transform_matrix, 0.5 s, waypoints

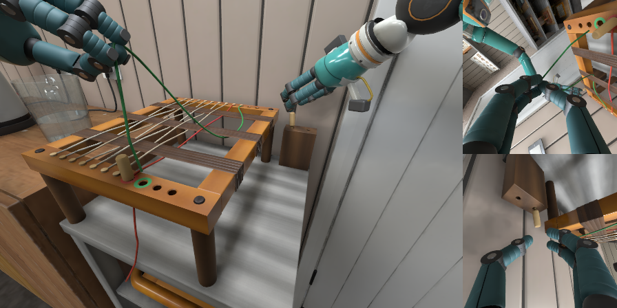R 640 -32 165, 56 49 -67, -65 76 2, 21, tips 0 -20 145, 12 18 146, -12 19 146. L 361 166 275, 10 -97 -21, 62 22 -76, 0, tips 0 6 146, 12 -4 147, -12 -3 148. Base. Head 12 30. Camera 194 19 279, 85 18 -50, 21 -98 0
right matrix: -0.519 -0.645 0.561 0.640 -0.419 0.764 0.491 -0.032 -0.745 0.020 -0.667 0.165; gripper: 0.021; thumb: 0.000 -0.020 0.145; index: 0.012 0.018 0.146; middle: -0.012 0.019 0.146
left matrix: -0.782 0.616 0.097 0.361 0.056 0.224 -0.973 0.166 -0.621 -0.755 -0.210 0.275; gripper: 0.000; thumb: 0.000 0.006 0.146; index: 0.012 -0.004 0.147; middle: -0.012 -0.003 0.148
base: 0.000 0.000 0.000
head: 0.209 0.524

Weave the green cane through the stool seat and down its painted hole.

right matrix: -0.507 -0.648 0.569 0.645 -0.419 0.762 0.494 -0.034 -0.753 0.012 -0.658 0.126; gripper: 0.022; thumb: 0.000 -0.020 0.146; index: 0.012 0.019 0.147; middle: -0.012 0.019 0.147
left matrix: -0.779 0.621 0.083 0.362 0.084 0.234 -0.968 0.166 -0.621 -0.748 -0.235 0.243; thumb: 0.000 0.000 0.144; index: 0.012 0.000 0.146; middle: -0.012 0.002 0.146
